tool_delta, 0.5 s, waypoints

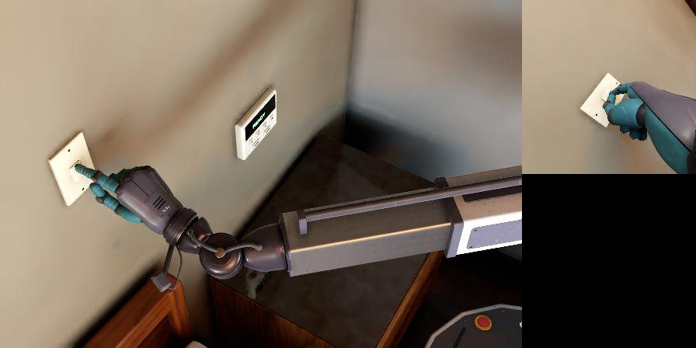R -283 875 692, -78 37 51, -31 -93 20, 0, tips 33 78 94, 28 110 116, 5 29 74, -8 26 68, -19 28 65. Camera 2036, -2 77 64, 100 3 0

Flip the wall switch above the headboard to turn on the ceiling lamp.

R499495495502500500500t500500500i501500501m500500500r500500501l501500500
